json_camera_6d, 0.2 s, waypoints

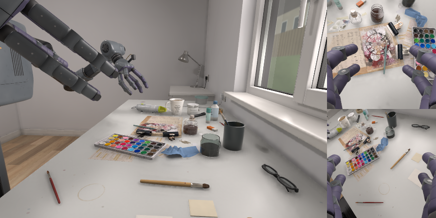R -152 -80 331, 49 43 76, 63 42 -65, 151, tips 22 -87 176, 22 87 176, -22 87 176, -22 -87 176. L -133 -106 939, 58 81 -8, -38 17 -91, 98, tips 22 62 176, 22 -55 176, -22 -55 176, -22 55 176. Camera 1064, 1 -97 -23
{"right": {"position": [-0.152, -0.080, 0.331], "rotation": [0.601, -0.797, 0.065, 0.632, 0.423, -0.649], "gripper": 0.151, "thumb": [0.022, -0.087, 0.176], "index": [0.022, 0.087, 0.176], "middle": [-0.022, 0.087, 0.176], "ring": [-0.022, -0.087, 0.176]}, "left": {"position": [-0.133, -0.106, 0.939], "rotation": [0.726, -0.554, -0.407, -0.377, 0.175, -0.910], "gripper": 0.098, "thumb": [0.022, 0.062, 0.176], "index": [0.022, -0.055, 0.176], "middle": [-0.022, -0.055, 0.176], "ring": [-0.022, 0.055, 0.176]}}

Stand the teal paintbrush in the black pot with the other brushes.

{"right": {"position": [-0.152, -0.080, 0.331], "rotation": [0.600, -0.797, 0.065, 0.633, 0.424, -0.648], "gripper": 0.151, "thumb": [0.022, -0.087, 0.176], "index": [0.022, 0.087, 0.176], "middle": [-0.022, 0.087, 0.176], "ring": [-0.022, -0.087, 0.176]}, "left": {"position": [-0.115, -0.065, 0.934], "rotation": [0.755, -0.499, -0.425, -0.391, 0.178, -0.903], "gripper": 0.079, "thumb": [0.022, 0.053, 0.176], "index": [0.022, -0.042, 0.171], "middle": [-0.022, -0.042, 0.171], "ring": [-0.022, 0.042, 0.171]}}
